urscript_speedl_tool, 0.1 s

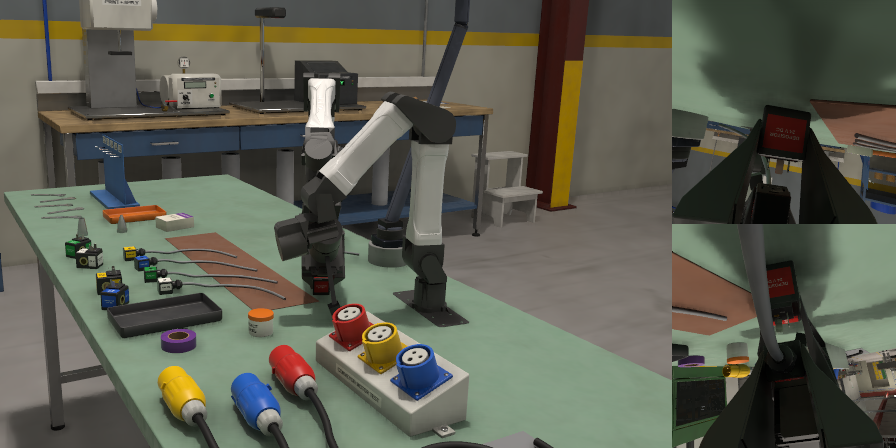R -23 451 1484, 7 68 -73, 99 1 10, 27. L -18 509 1443, -7 61 79, -100 -1 -8, 36. Camera 1381, 1 25 97, 100 -2 0

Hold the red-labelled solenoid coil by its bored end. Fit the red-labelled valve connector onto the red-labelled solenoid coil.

speedl(in_tool([0.074, -0.003, 0.010, 0.03, 0.15, 0.06]), a=5) # right
rq_move(197) # right
speedl(in_tool([0.000, 0.000, 0.000, 0.00, 0.00, 0.00]), a=5) # left
rq_move(167) # left
